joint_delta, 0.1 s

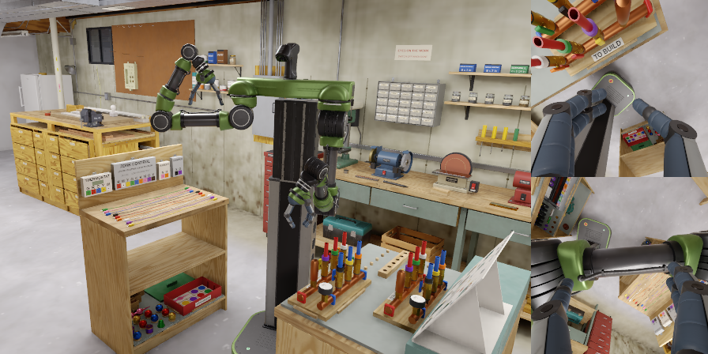R joints 68 80 130 1 110 -1, 144 -380 1553, 0 0 -100, 39 -92 0, 126, tips 0 -75 146, 12 74 147, -12 74 147. L joints 1 -3 142 32 -111 145, 391 175 1120, -1 4 -100, 60 -80 -4, 36, tips 0 27 145, 12 -26 146, -12 -26 146. Torso joints 748. Base. Camera 1864 570 1733, -90 -33 -27, -35 93 3

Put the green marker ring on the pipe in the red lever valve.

R503500500502500498500 L496595407534482470500t500499500i500500500m500500500 B500500500
